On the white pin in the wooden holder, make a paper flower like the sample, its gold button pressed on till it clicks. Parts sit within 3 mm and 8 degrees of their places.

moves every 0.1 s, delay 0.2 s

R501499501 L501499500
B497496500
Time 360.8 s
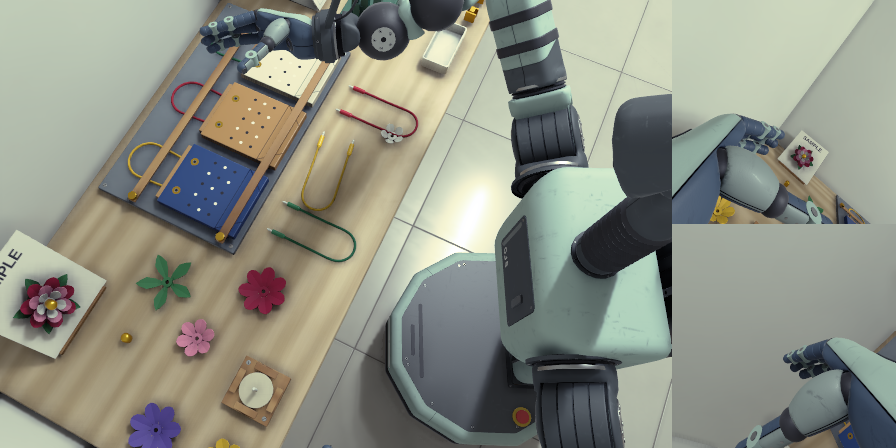C569 R465645363419491442443532576081t513490603i518589604m503590605r489590602e562655416 L486680239462505592592500538081t513510603i518411604m503411605r489410602e584712181

B490485500
R503500502 B482472500
B477465500
B478467500
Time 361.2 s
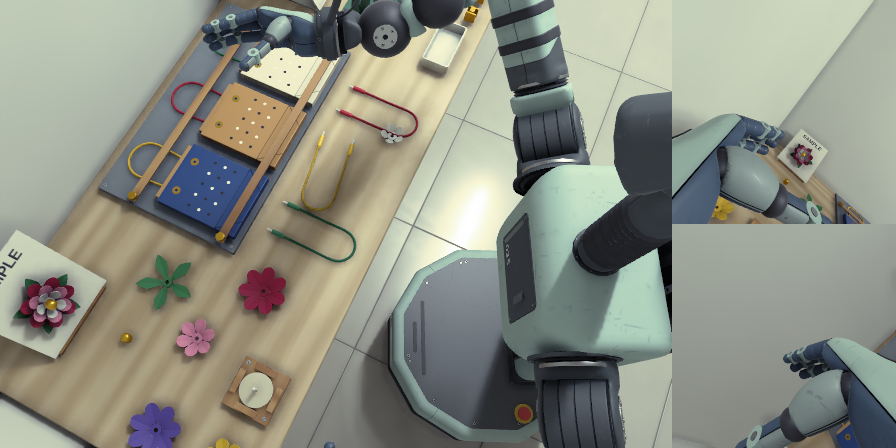C569 R467645365419492442443532576081t513490603i518589604m503590605r489590602e564655419 L488681241462505592592500538081t513510603i518411604m503411605r489410602e586712183

B485477499
hold
hold
hold
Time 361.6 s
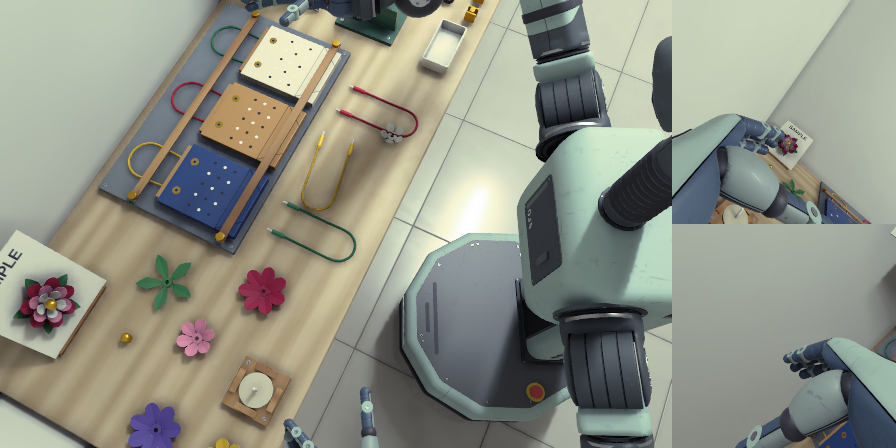C569 R478645381419491443443532576081t513490603i518589604m503590605r489590602e573655431 L498679256462505592592501538081t513510603i518411604m503411605r489410602e594712195

L501500500
hold
hold
hold
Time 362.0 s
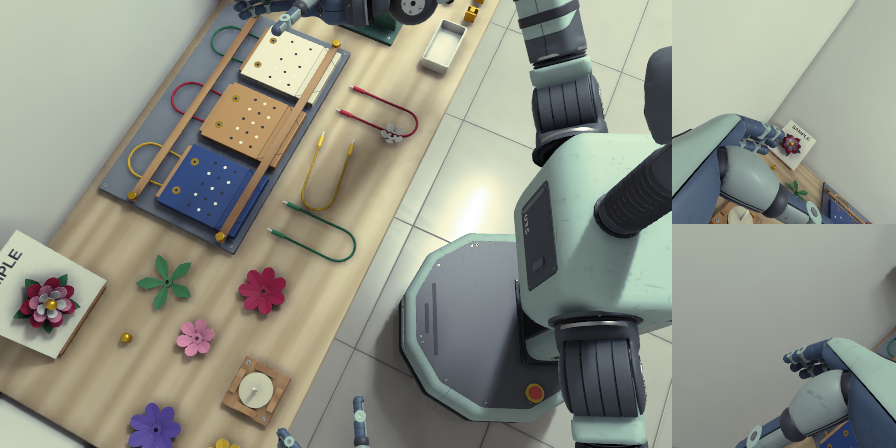C569 R475646378419492443443532576081t513490603i518589604m503590605r489590602e573655431 L496680253462505592592500538081t513510603i518411604m503411605r489410602e594712195

hold
hold
hold
hold
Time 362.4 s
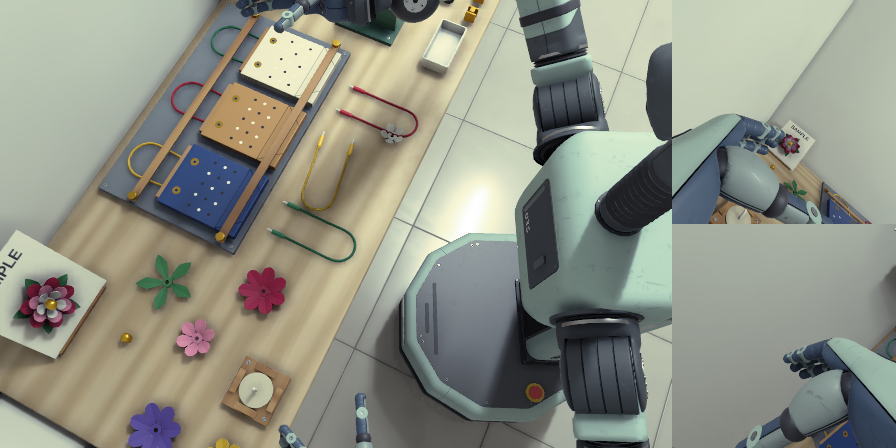C569 R476645378419492443443532576081t513490603i518589604m503590605r489590602e573655431 L497680254462505592592500538081t513510603i518411604m503411605r489410602e594712195

Lm500503500
Li498500500m500520498r500513501
Li496500500m501543483r500537494
Li496500500m502546463r502552471
Li497500500m501529463r502540456
Lm501511477r502519464
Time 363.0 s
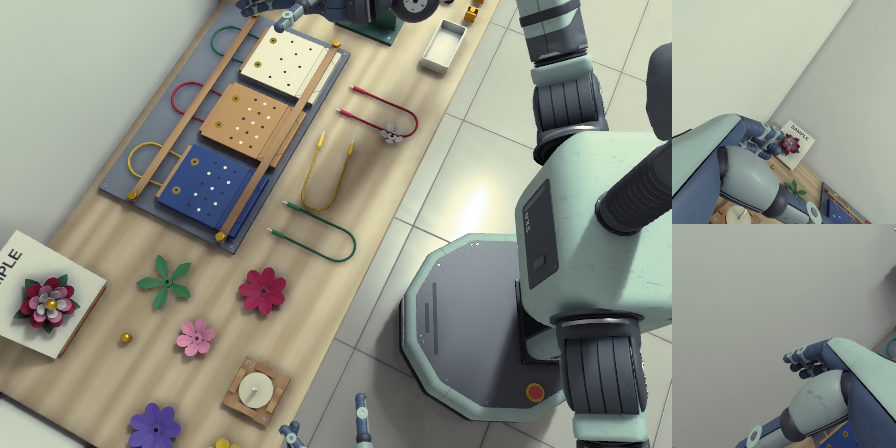C569 R476645378419492443443532576081t513490603i518589604m503590605r489590602e573655431 L497680254462505592592500538076t513510603i516411604m504433602r489426603e594712195

Lr501504483
Lm500501496r500501494
Lm500500497r500499496
L500499500r500499497
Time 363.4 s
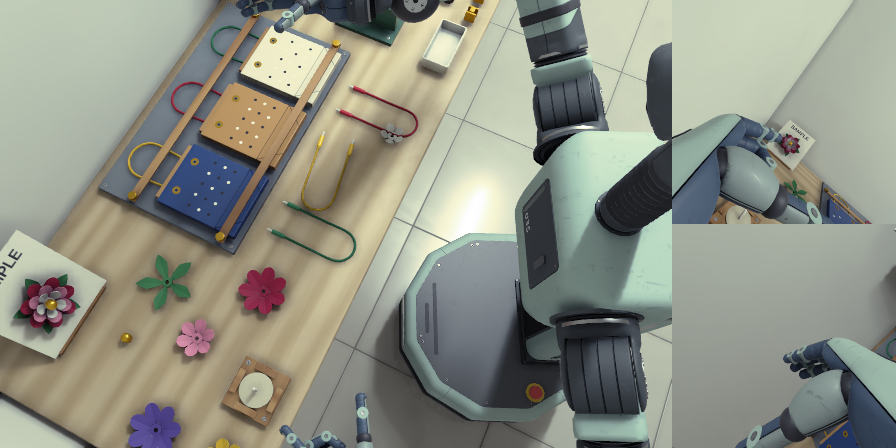C569 R476645378419492443443532576081t513490603i518589604m503590605r489590602e573655431 L497680254462505592592500538061t513511603i513411604m505463566r491467560e594712195

L497500499499499499500
L492502498497499498500
L486503496495498497500
L481504495494497496500
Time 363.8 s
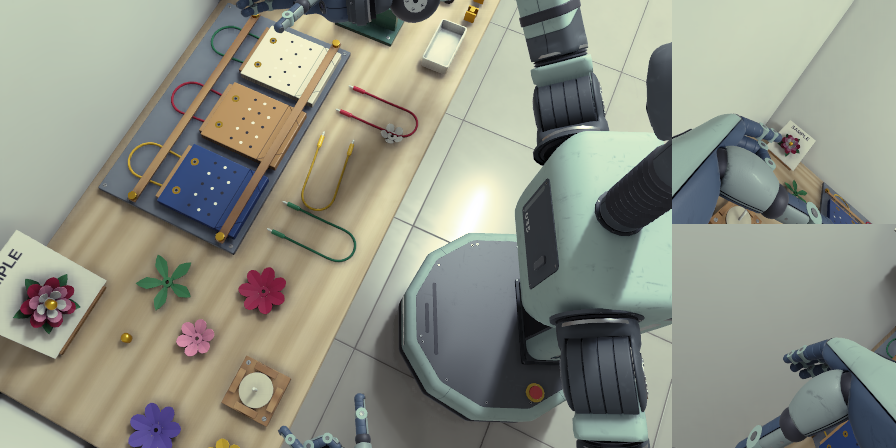C569 R476645378419492443443532576081t513490603i518589604m503590605r489590602e573655431 L496680253461506592592500539061t513511603i513411604m505463563r492466556e594711195

L476506495493497495500
L471507496491496495500
L467508498489496494500
L463510501489497494500
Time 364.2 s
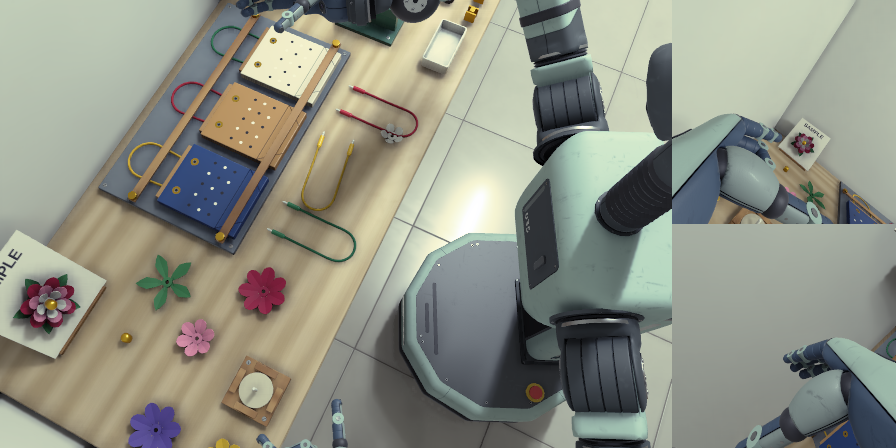C569 R476645378419492443443532576081t513490603i518589604m503590605r489590602e573655431 L488683251459515590591498542061t513511603i513411604m505463563r492466556e589703194

L460513505488497494500e465463509
L457516510487497494500e459470513
L456519517488499495500
L456521523488500495500
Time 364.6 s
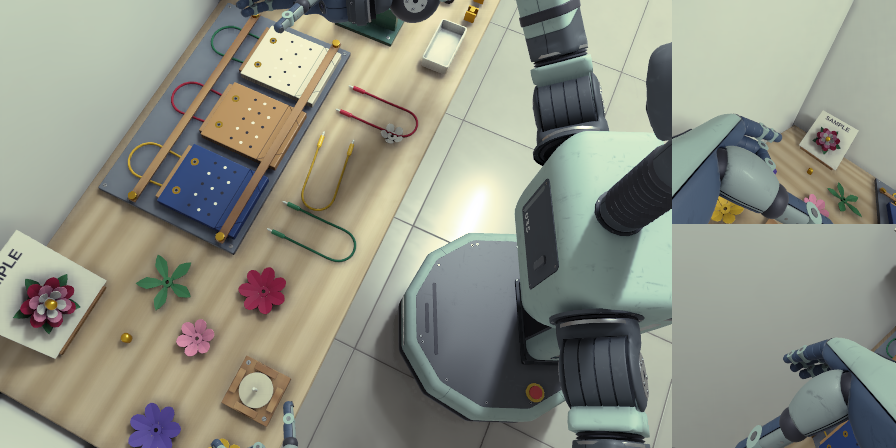C569 R476645378419492443443532576081t513490603i518589604m503590605r489590602e573655431 L472688251457534584588498547061t513511603i513411604m505463563r492466556e578687196

L457524528488500495500e450479529
L460528534488501496500e450489532
L464531538489502497500e453496534
L468532541491503497500e455500537
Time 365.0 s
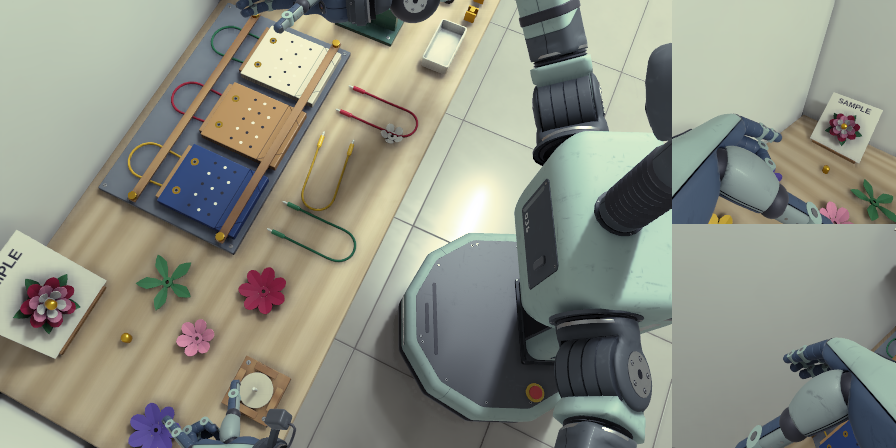C569 R476645378419492443443532576081t513490603i518589604m503590605r489590602e573655431 L453698259460552576588499547061t513511603i513411604m505463563r492466556e558676205

L473532542492503497500e460504537
L478531542493503498500e465508536
L483531540495503498500e470509535
L489527536496503498500e476511531
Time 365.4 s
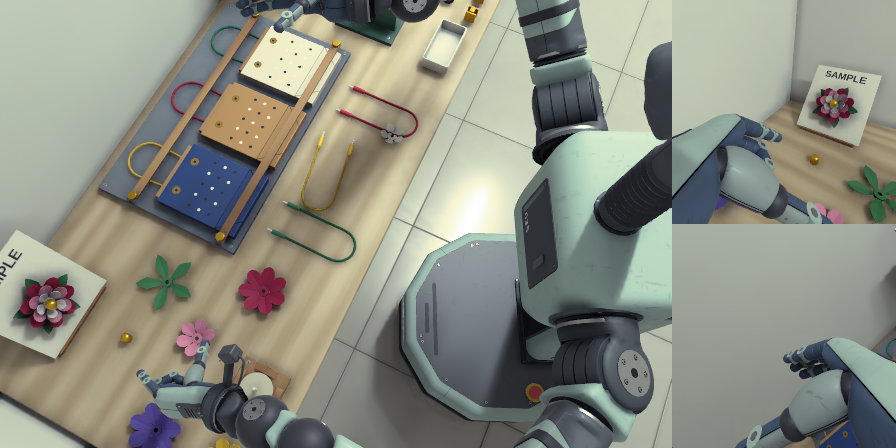C569 R476646378419492443443532576081t513490603i518589604m503590605r489590602e573655431 L439712275466564569590501543061t513511603i513411604m505463563r492466556e540676220

L493523530497502499500
L495518524498502499500
L497512517498501499500
L500506509
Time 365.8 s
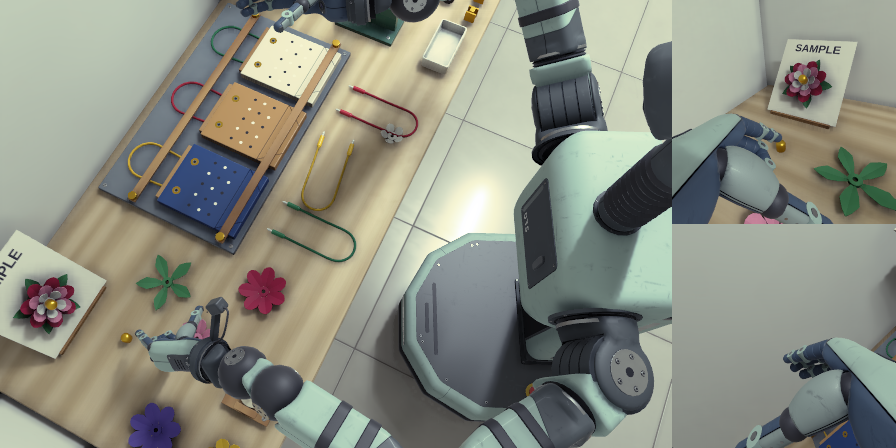C569 R476646379419492443443532576081t513490603i518589604m503590605r489590602e573655431 L433725291471569566592501539061t513511603i513411604m505463563r492466556e529680233

L501502503
hold
hold
hold
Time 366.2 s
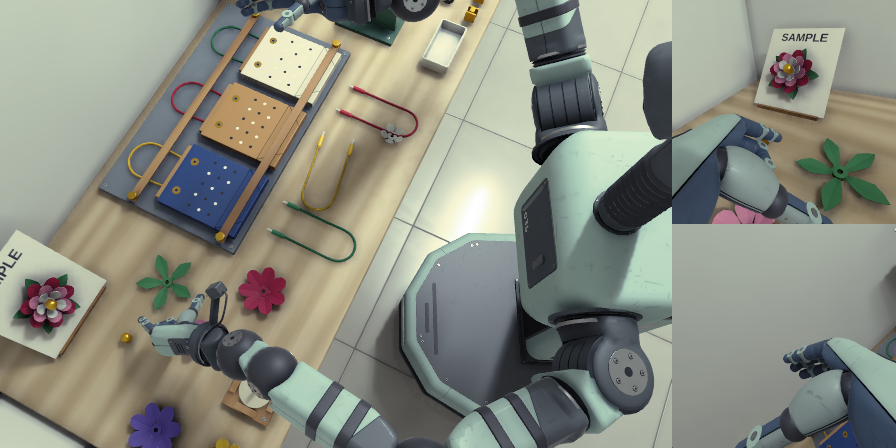C569 R476645379419491443443532576081t513490603i518589604m503590605r489590602e573655431 L432728296472571565592501538061t513511603i513411604m505463563r492466556e527681237

hold
hold
L502498499
hold
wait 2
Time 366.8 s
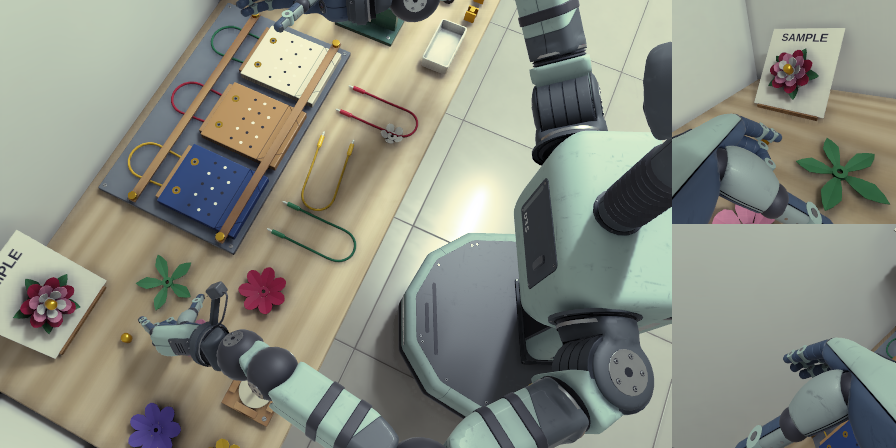C569 R476645379419491443443532576081t513490603i518589604m503590605r489590602e573655431 L432728295472571565592501538061t513511603i513411604m505463563r492466556e527681237

L500500501t500499500i500501500
L499502503t500495502i500505502m500500498r500500499
L498504506t500499500i500502501m500500499
L498505508t500497501i500503501
L497505510t500497500m500500501
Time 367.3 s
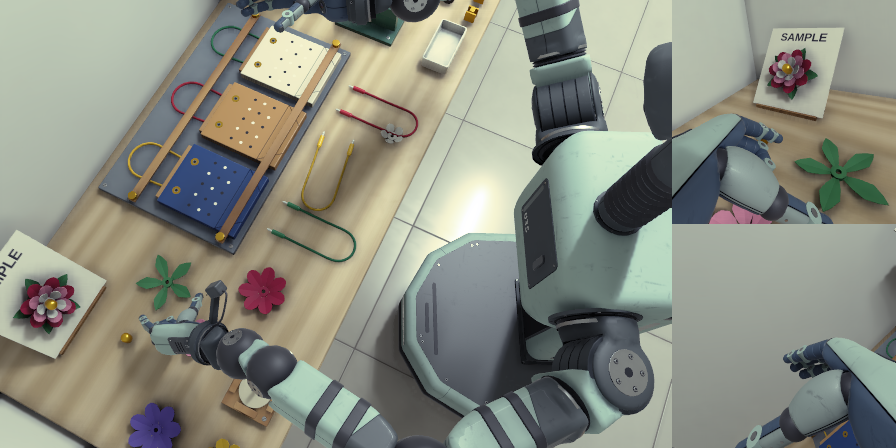C569 R476645379419491443443532576081t513490603i518589604m503590605r489590602e573655431 L432729296472571565592501538057t513508604i513414605m505463562r492466555e527681237

L497506509t500496500i500502500r500500501
L497506507t500497501i500502501
L498506505t500493501i500507501m500500498r500500499
L499506504t500498500i500501500m501500500r500501500
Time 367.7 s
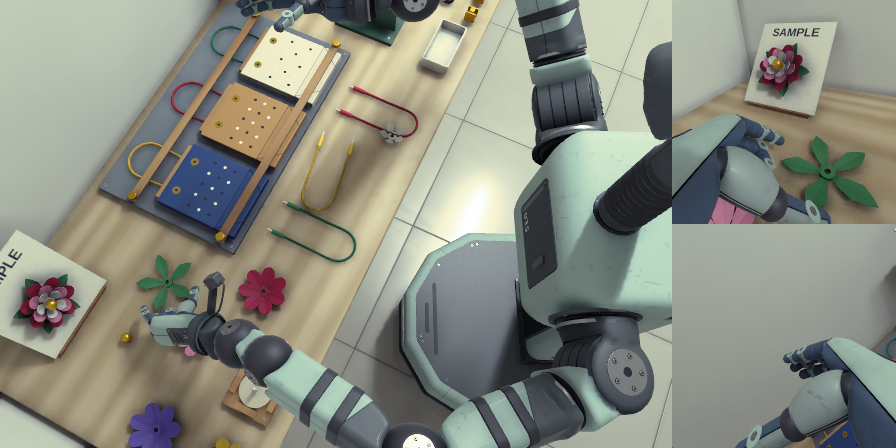C569 R476646379419491443443532576081t513490603i518589604m503590605r489590602e573655431 L430731300472571565592501538052t513504604i513417605m505463562r492466555e525683241

L500507503t500495500i500504500m500500499r500500499
L500508502t500495500i500504500m500500497r500500498
L501509501t500503499i500498499m500500501r500500501
L501506500r500500501
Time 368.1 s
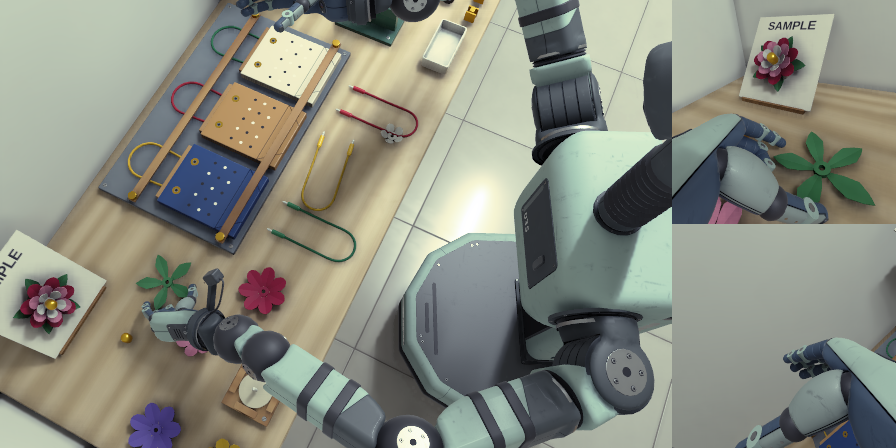C569 R476645379419491443443532576081t513490603i518589604m503590605r489590602e573655431 L429734302472571565592501538045t513500605i513421606m505463561r492466555e524684243

hold
Lt499503500
Lt499498500i500503500
Lt499493500i500507500
Lt499489500i500510500
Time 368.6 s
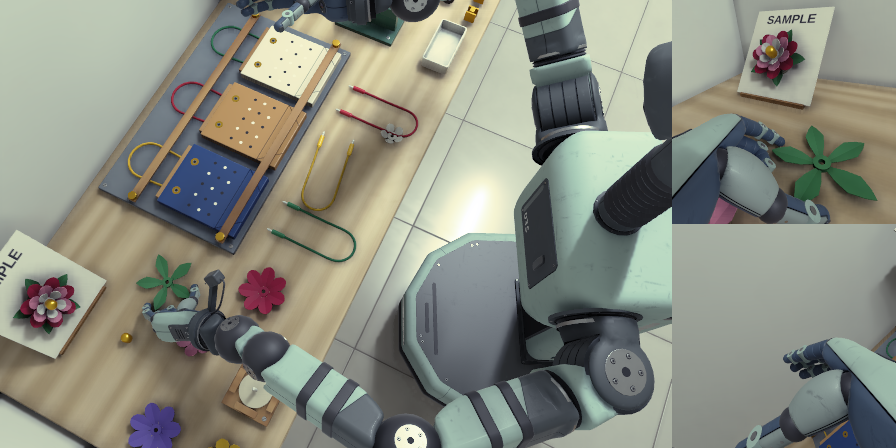C569 R476645379419491443443532576081t513490603i518589604m503590605r489590602e573655431 L429737302472571565592501538049t514503604i513418605m506463562r492466555e523686244

Lt499488500i500511500
Lt498488500i499506500
Lt499496500i500504500m500500499
Lt499493500i500508500m500500497r500500498
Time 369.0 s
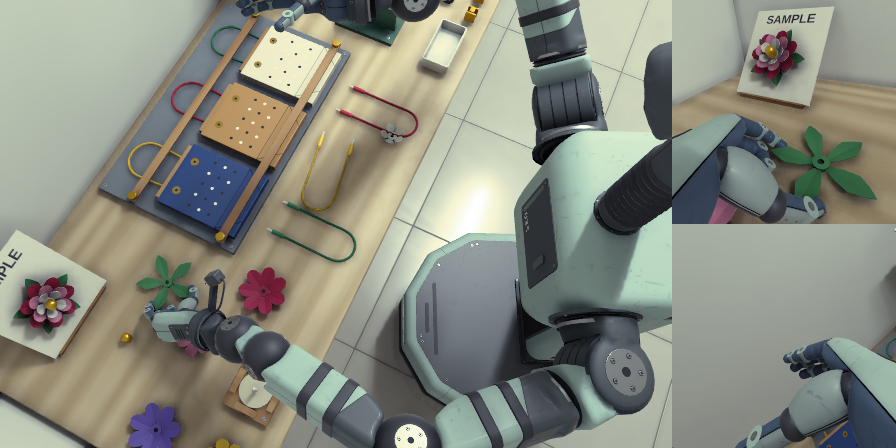C569 R476645379419491443443532576081t513490603i518589604m503590605r489590602e573655431 L429737302472571565592501538039t514496604i513427605m506463563r492466555e523686244

Lt499494500
L501500499t499492500i501510500m500500497r500500497
Lm500500497
hold
Li500508500m500500497r500500498
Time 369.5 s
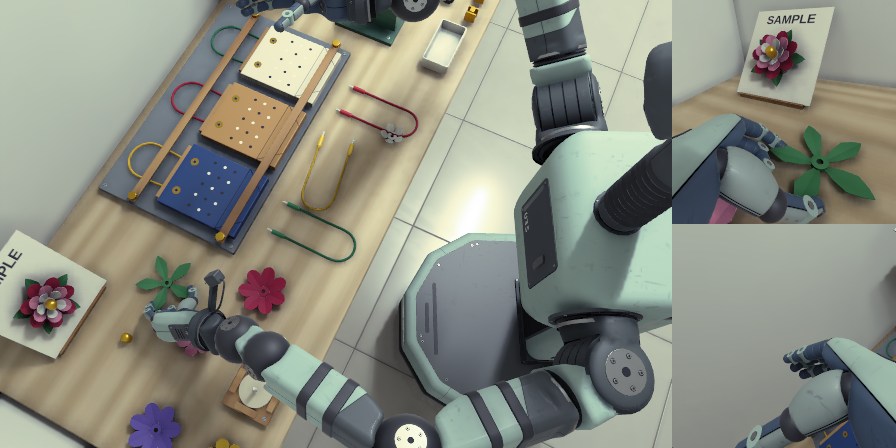C569 R476646379419491443443532576081t513490603i518589604m503590605r489590602e573655431 L429737302472571565592501538038t514496604i513427605m506463559r492466553e523686244

hold
L501498500
L501491499m500499498r500499498
L502482498
L508474490501500501500
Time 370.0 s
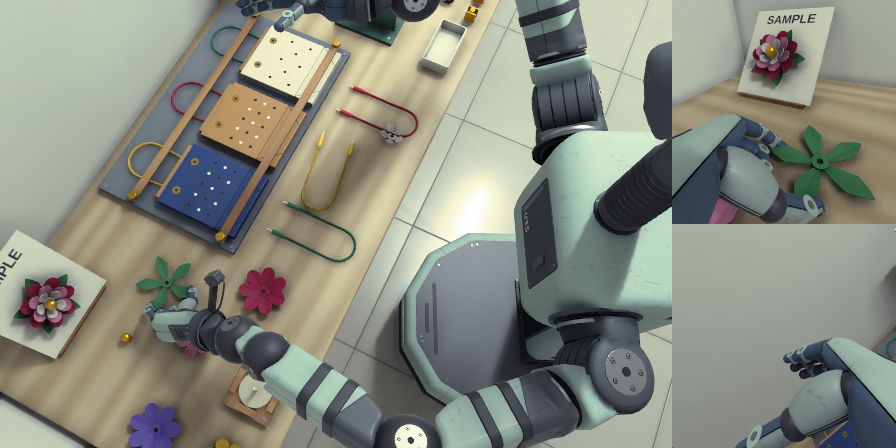C569 R476646379419491443443532576081t513490603i518589604m503590605r489590602e573655431 L429737302472571565592501538038t514496604i513428605m506463556r492466551e523686244

L516472481502499501500e512490475
L524477469502499501500
L528484463502499501500
L530488460502499501500
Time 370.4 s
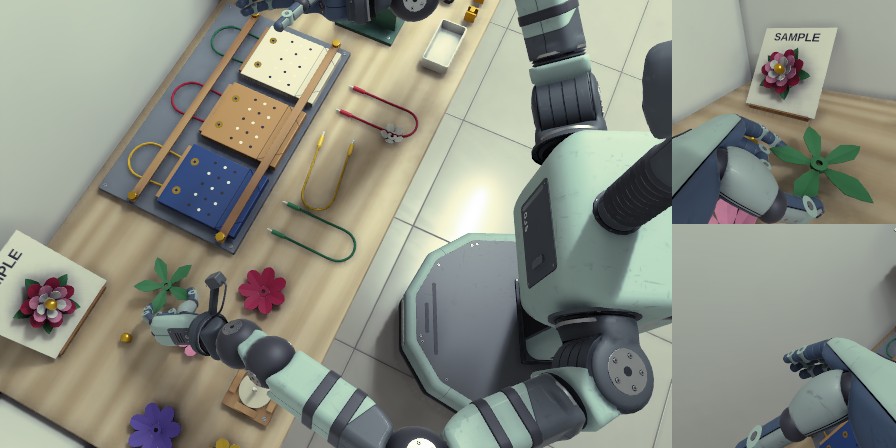C569 R476646379419491443443532576081t513490603i518589604m503590605r489590602e573655431 L432728298471570566592501539038t513496604i513428605m506462554r492465549e527681238

L531490460
L532492459501499501500
L531493460502499501500
L531496460502499500500
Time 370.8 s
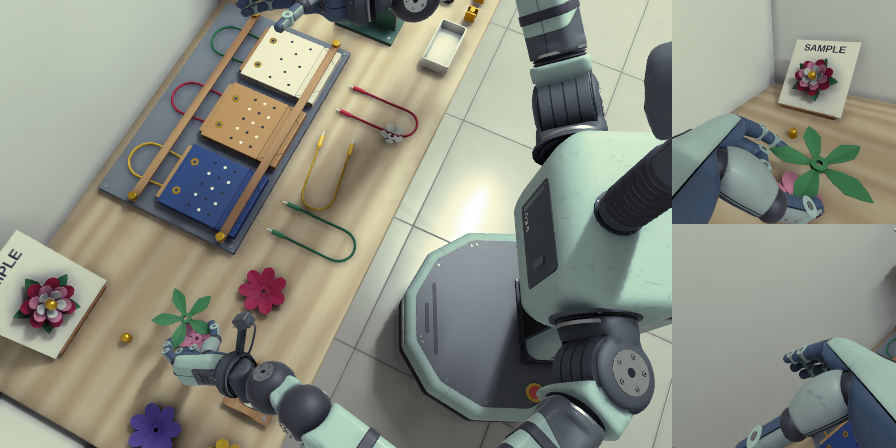C569 R476645378419491443443532576081t513490603i518589604m503590605r489590602e573655431 L444722282470568567591501540038t513496604i513428605m506462554r492465549e538679220

L531499460501499500500
L529501462501499501500
L526502467
L519502476501499500500
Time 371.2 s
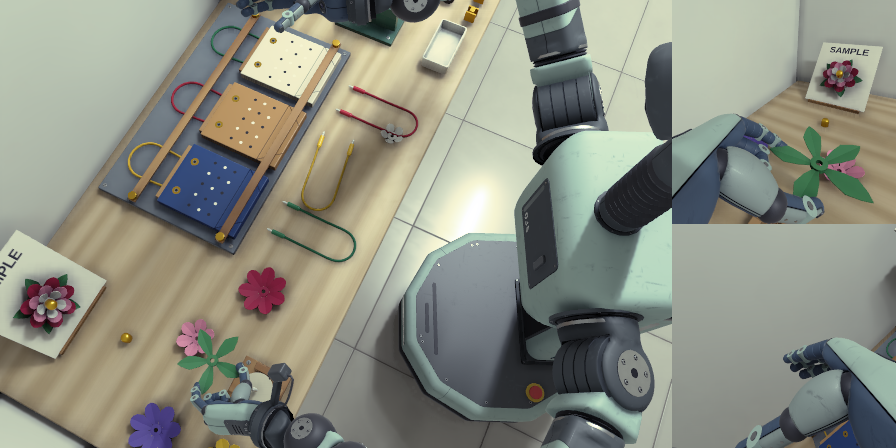C569 R476645378419492443443532576081t513490603i518589604m503590605r489590602e573655431 L457721266468566568591501542038t513496604i513428605m506462554r492465549e554682206

L513502483
L507501492
hold
hold
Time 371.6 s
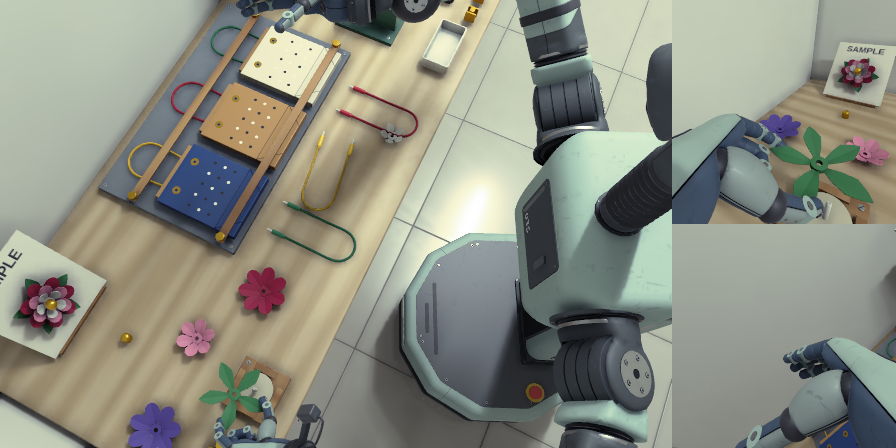C569 R476645378419492443443532576081t513490603i518589604m503590605r489590602e573655431 L466722255466565568590501544038t513496604i513428605m506462554r492465549e566687199

hold
Lt501492500r500499499
hold
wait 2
L507500504
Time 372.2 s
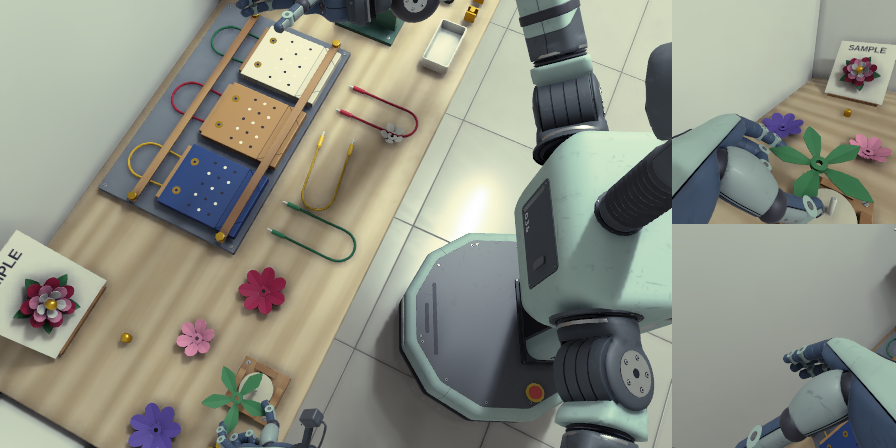C569 R476645378419492443443532576081t513490603i518589604m503590605r489590602e573655431 L466722254467565568590501543038t513496604i513428605m506462554r492464548e566687199

L513501507
L516502508
L514503507
L509505505
